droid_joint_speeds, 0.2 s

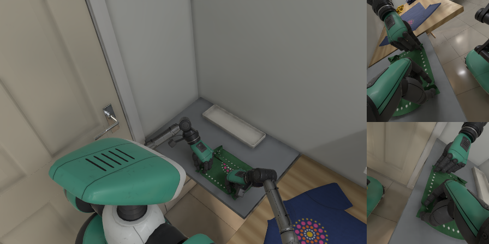R joints 66 39 -67 98 92 -66 -35, 452 -26 16, -14 2 -99, 7 100 1, 9, tips 15 27 125, 16 59 126, 6 43 74, -10 40 66, -21 39 60. L joints 35 31 -20 100 75 -96 -51, 452 139 15, -14 -3 -99, -7 100 -2, 6, tips 16 -30 124, 16 -59 125, 6 -43 74, -10 -41 66, -21 -39 60. Torso joints 196. Base. Camera -55 -398 1090, 44 54 -72, 70 -71 -10

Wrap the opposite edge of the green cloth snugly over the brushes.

[-0.04, -0.02, 0.02, -0.01, 0.02, 0.04, -0.03, 1.00, 0.000, 0.016, -0.004, 0.003, -0.018, 0.001, 0.000, 0.000, 0.000, 0.000, 0.000, 0.000, 0.000, 0.000, 0.000, -0.04, -0.01, 0.03, 0.02, 0.02, 0.04, 0.02, 0.99, 0.000, -0.014, 0.000, 0.001, 0.015, 0.002, 0.000, 0.000, 0.000, 0.000, 0.000, 0.000, 0.000, 0.000, 0.000, 0.000, 0.000, 0.000, 0.00]
